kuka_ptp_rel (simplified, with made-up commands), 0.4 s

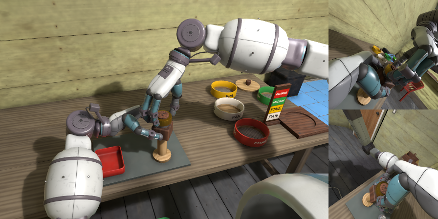R joints 120 1 -84 77 117 -73 -57, 622 308 194, 1 1 -100, -63 78 0, 50, tips 21 23 153, 30 94 155, 6 94 154. L joints 40 36 14 100 108 -83 18, 626 316 138, -31 -91 -26, -95 32 1, 52, tips 21 -22 153, 29 -94 154, 5 -94 155. Torso joints 371. Base. Camera 50 324 622, 82 -3 -58, -2 -100 1

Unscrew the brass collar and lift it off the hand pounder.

R: PTP_REL {A1 1.65, A2 -4.86, A3 -2.27, A4 -8.40, A5 6.41, A6 -10.95, A7 -19.58}
R: GRIP(52.0)
R: SET_thumb({thumb_x 0.4, thumb_y -11.4, thumb_z 1.1})
R: SET_index({index_x 0.4, index_y 9.9, index_z 1.1})
R: SET_middle({middle_x -1.0, middle_y 5.7, middle_z 1.1})
L: PTP_REL {A1 -0.02, A2 -0.06, A3 -0.15, A4 0.04, A5 -0.17, A6 0.09, A7 0.02}
L: GRIP(37.3)
SET_torso({t1 1.1})
